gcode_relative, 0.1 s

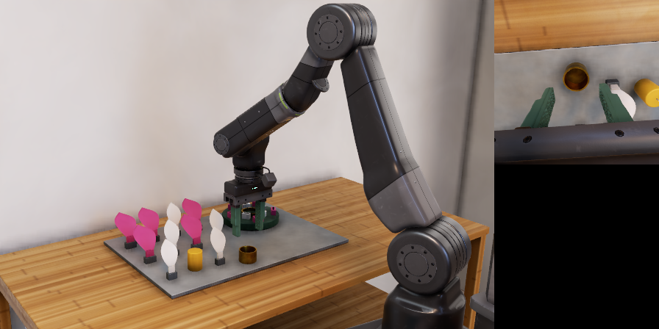R 513 130 897, -1 0 -100, -17 99 0, 58. Base. Camera -652 755 1430, 85 -45 -27, -47 -88 1

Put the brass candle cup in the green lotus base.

G91 G1 X-0.7 Y0.3 Z-9.0
